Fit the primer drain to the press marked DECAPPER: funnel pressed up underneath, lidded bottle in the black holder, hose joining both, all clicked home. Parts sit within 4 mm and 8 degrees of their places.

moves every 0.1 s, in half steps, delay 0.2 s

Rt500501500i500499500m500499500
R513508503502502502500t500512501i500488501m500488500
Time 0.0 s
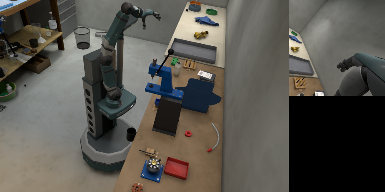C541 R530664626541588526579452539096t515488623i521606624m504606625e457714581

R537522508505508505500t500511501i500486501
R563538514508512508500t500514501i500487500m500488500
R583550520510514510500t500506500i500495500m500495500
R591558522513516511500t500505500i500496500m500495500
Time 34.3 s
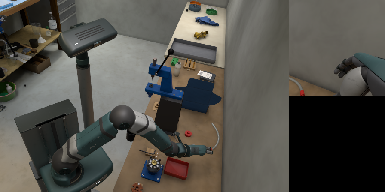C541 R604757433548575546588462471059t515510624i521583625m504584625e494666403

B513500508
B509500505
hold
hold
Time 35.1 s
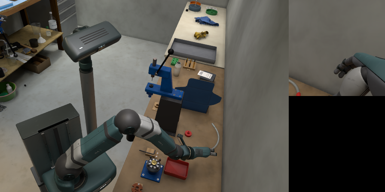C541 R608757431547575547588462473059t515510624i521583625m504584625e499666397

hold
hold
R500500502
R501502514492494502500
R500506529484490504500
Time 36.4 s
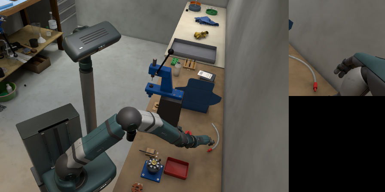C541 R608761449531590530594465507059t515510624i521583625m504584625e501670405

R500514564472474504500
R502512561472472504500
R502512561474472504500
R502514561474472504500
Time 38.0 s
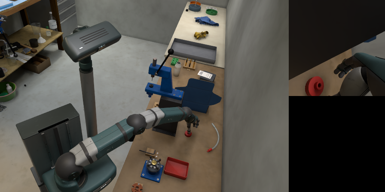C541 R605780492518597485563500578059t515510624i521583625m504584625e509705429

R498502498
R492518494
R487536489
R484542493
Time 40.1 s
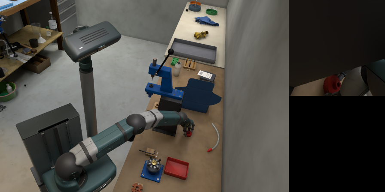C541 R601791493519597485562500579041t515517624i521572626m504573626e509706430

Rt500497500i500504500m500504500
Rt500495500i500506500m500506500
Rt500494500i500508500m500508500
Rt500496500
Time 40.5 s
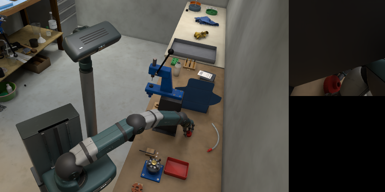C541 R601791493519597485562500579044t515516624i521575625m504576626e509706430

hold
hold
hold
hold
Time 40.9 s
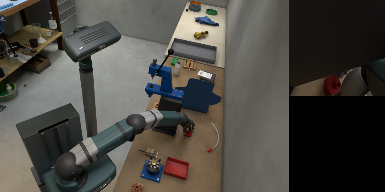C541 R601791493519597485562500579058t515511625i521583625m504583626e509706430

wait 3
R505486493
R511472485500502498500
R516458480500504500500
R515456478500504500500
R514464482500504500500
R509478486
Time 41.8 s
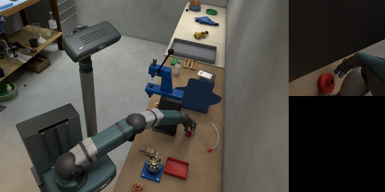C541 R603786491519597485563500578058t515511625i521583625m504583626e509703428

R506490492
hold
hold
hold
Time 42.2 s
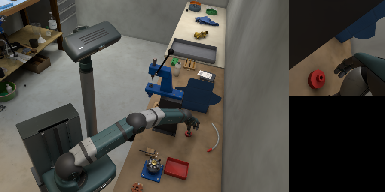C541 R605781488518597484564500577058t515511625i521583625m504583626e509701427

R492518508500498500500
R486536518
R484542520500496500500
R488536517
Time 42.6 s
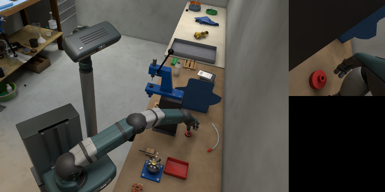C541 R604783489518597484564500577058t515511625i521583625m504583626e509701427

R489528513
R488524511500498500500
R492514508
hold
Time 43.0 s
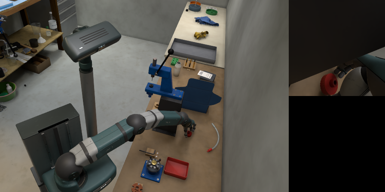C541 R602790492519597485562500578058t515511625i521583625m504583626e509705429

Ri500501500
R500502500
Rt500506500i500495500m500495500
Rt500505500
Rt500505500m500495500
Rt500504500i501495500m500495500
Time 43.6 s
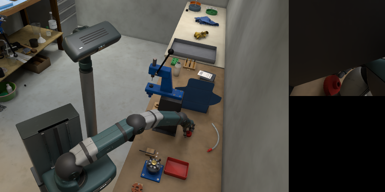C541 R601791493519597485562500579056t515511625i521582625m504582626e509706430

Rt500504500m500494500
Rt500504500i500495500m500494500
Rt500504500i500495500m500494500
Rt500499500i500495500m500500499
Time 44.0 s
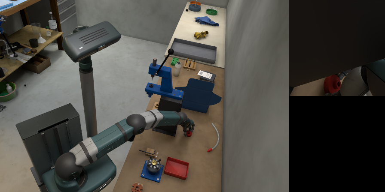C541 R601791493519597485562500579045t515517625i521578625m504575626e509706430

Ri500495500
Ri500495500
Ri500495500
Ri500494500
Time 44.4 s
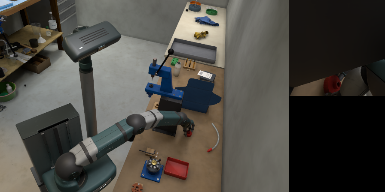C541 R601791493519597485562500579043t515517625i521575625m504574625e509706430

Rt501510499i500495499m500498500
Rt502527494i500485496m501493498
Rt504541486i500475491m501488496
Rt504542484i499471490m501486496
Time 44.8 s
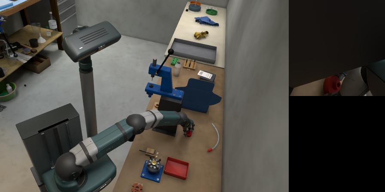C541 R601791493519597485562500579041t515517625i521572626m504574625e509706430

Rt504542483i499470489m500484495
hold
hold
hold
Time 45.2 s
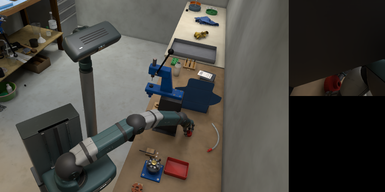C541 R601791493519597485562500579037t515521624i522572625m504573625e509706430

hold
R499480496
R497456486
R494442456500506500500t506542483
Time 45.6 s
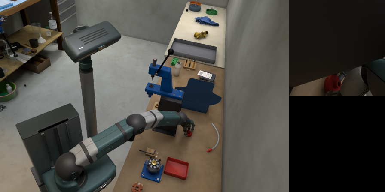C541 R601791493519597485562500578036t514521624i524571625m503573625e509706430

R486446423500510502500t506536487i495475492m501486496
R484454401500512502500t506530491i495479494m502488497
R480460396498514502500t507532489i495477493m502487496
R474464395498514502500t506536487i497474492m501486496
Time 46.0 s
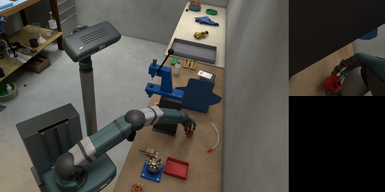C541 R600781485518597485565500576036t514521624i525571625m503573625e507693425

R470466396498512502500t504540484i498471490m501485495
R464468397498512502500t503542483i499469489m501485495
R456470399500512502500
R451472402500512500500t502542483
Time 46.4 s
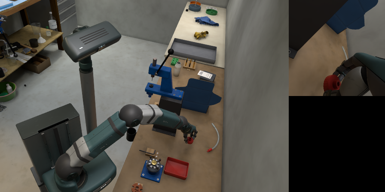C541 R594774464516597483571501570037t518521624i520572626m503572625e501675415

R447472401498512500500
R445474404498512500500
R443474404498512500500
R441476405498512500500t500542483i502470489
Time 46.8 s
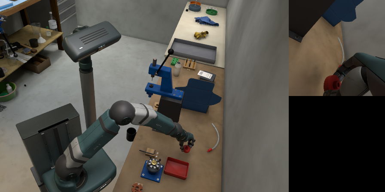C541 R584768443514597482577500563036t518521624i518572625m503572625e492662405

R439476405498514500500
R440476407500514500500
R440478407500516500500
R437480406498516500500
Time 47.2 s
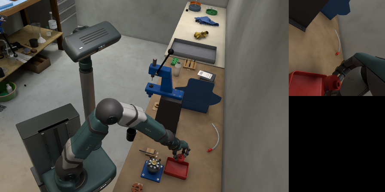C541 R572763424513597481583500556036t516521624i523571625m504573625e480652396

R435482406498516500500
R434482408498518500500t507542483m500483494
R434484408498518500500
R434486410498520500500
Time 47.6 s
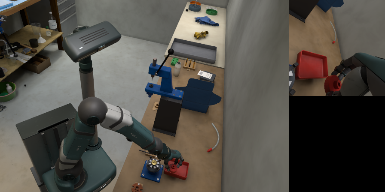C541 R558758406512597479588499547036t512521624i524571625m504574625e467645388

R438488416498520500500
R451490431498516500500
R466494448498512500500
R483496469t508542483m501483494
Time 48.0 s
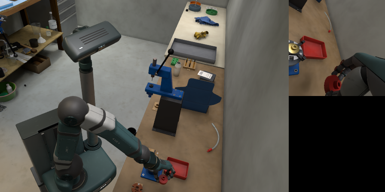C541 R544755389509597478594499535036t514521624i524571625m504573625e452641384

Rt507539485i496473490m501484494
Rt506532490i496477493m501487496
R502500498t504531490i496479493m501488496
R500500498500502500500
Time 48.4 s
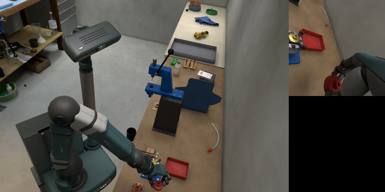C541 R539755382508597477596499529037t516521624i524571625m504573625e446641383

hold
R500500500500500500500 B498500498
B492500492
B484500482
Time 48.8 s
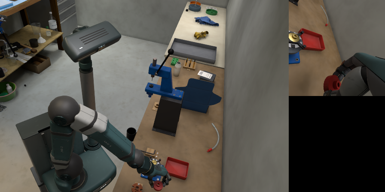C541 R539755382508597477596499529037t518520624i520572625m504572625e446641383

Rt500531491i500478494m501489497 B474501472
R498498500 B466501463
B458502456
B451502449
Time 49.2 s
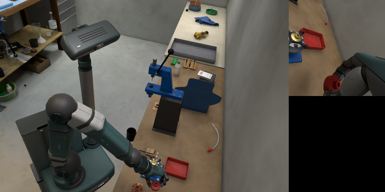C541 R535755382507597476597499525037t518520624i520572625m504572625e442641387

B444503442
R500500500 B439503437
R500500498 B434504431
B431505428
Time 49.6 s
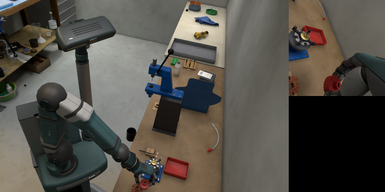C541 R521755383503597476599499511037t516519625i521571625m505572625e430641402

B429505425
B427505424
B427505424
B427506424
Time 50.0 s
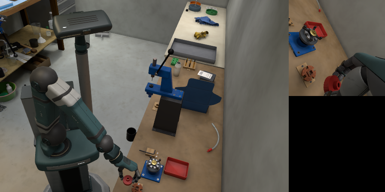C541 R502755388498597475599499489037t516519625i521571625m505572625e417641427

B429505427
B433505431
B437504435
B442504440
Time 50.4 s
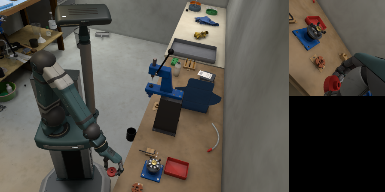C541 R483755399493597476595499468037t516519625i521571625m505572625e408641455

B448503447
B455503454
B462502462
B470502470
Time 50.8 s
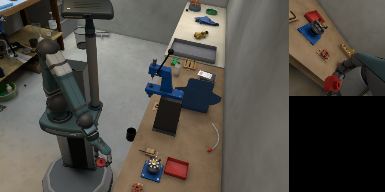C541 R469755411488597478587499451037t516519625i521571625m505572625e406641479

R502500500 B479501480
B488501489
B495501496
Rt501532490 B495501499
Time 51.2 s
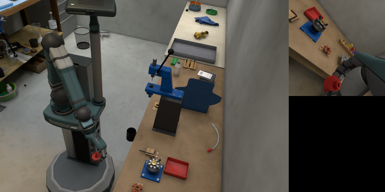C541 R464755418486597479582499443037t516519625i521571625m505572625e407641492

R500500500 B488501501
B480501505
B472501511
B465500516
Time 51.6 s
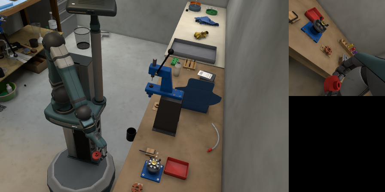C541 R464755420486597480582499443037t515520624i521571625m505572625e408641495

B459500520
B453499521
B447499523
B441499524
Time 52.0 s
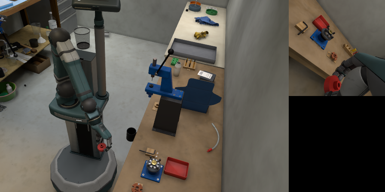C541 R469755435487597479583499445037t515520624i521571625m505572625e412641508

B437498525
B433498527
B430498526
B428497525
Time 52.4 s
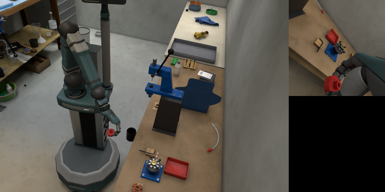C541 R479755462488597478586499449037t515520624i521571625m505572625e418641532

B426497527
B424497525
B424497523
B425497523
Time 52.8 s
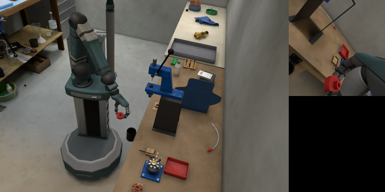C541 R490755497490597477590499456037t515520624i521571625m505572625e423641562

B427497522
R500500500 B430498520
B432498519
B436498518
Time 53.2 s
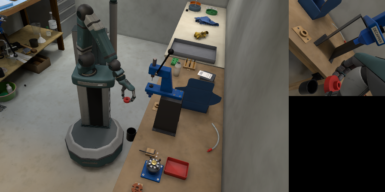C541 R498755533491597477593499462037t515520624i521571625m505572625e427641593

B440498518
B446498515
B451499513
B456499511
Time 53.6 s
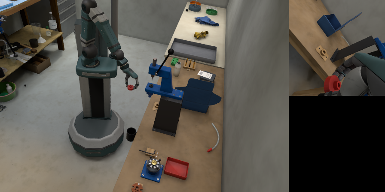C541 R503755565493597476595499468037t515520624i521571625m505572625e428641621

B463499510
B470499509
B478499505
R500500498 B485499503
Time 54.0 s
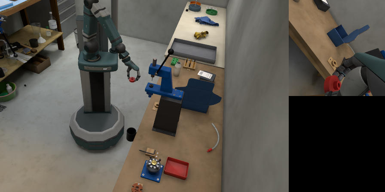C541 R505755587494597476596499472037t515520624i521571625m505572625e428641640

hold
hold
Rt503531491i499480494m500489496
hold
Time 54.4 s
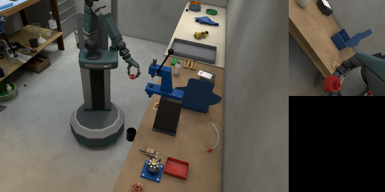C541 R505755595494597476596499472037t515520624i521571625m505572625e427641647

hold
hold
hold
hold
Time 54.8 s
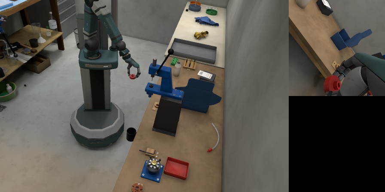C541 R505755595494597476596499473037t515520625i521571625m504572625e427641646

R520498514500494500500 B500500500
R542496529500486500500
R564494545500480500500
R578492556500476500500
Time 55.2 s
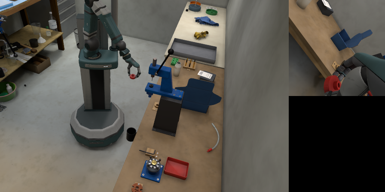C541 R506754596494597476597499474037t515520625i521571625m504572625e428641646

R587490564500476500500t503534489i500478493m501488496
R589490568500476498500t503538487i500475492m501487496
R589490568500476498500t504541484i499473490m501485494
R589490568500478500500t504543483i498472490
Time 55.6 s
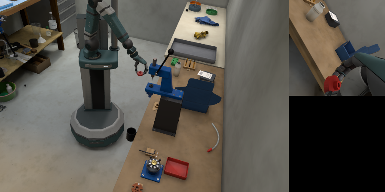C541 R521753606498597475599499490037t515520625i521571625m504572625e434641645

R592490569502480500500
R590492570502480498500
R589492568500482498500
R589492568500482498500
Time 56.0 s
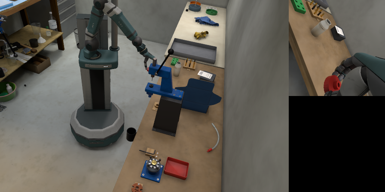C541 R540751618502597475600500506037t515520625i522571625m504572624e444643644

R589492568500484498500
R589492568502484498500
R589494568502486500500
R589498566500486500500
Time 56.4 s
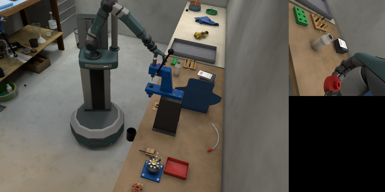C541 R558749632506597475598499518037t515520625i522571625m504572624e456647645

R589500566500486498500
R587502566502488498500
R587504566502490498500
R587508564500490498500
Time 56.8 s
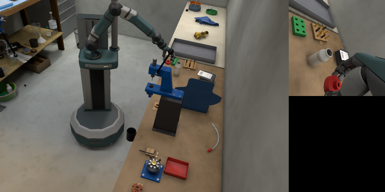C541 R577749645508597476596499528037t515520625i522571625m504572624e469654648

R584512561500490498500
R575518557500492498500
R550528538500494498500
R522534517t505543483
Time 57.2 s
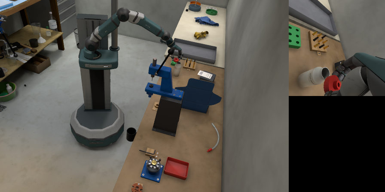C541 R595750658510597477594499535037t515520625i522571625m504572624e482666653

R507522505t505540485i498474491m500486496
R500508502t504533489i498478493m500488496
Rt504531491i498480494m501489497
hold
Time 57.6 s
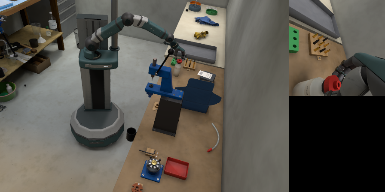C541 R602756663511597477592499538037t516520625i522571625m504572624e489673655

Rt503532490
R498502500498496498500
R496506499495494497500
R496512499496494499500
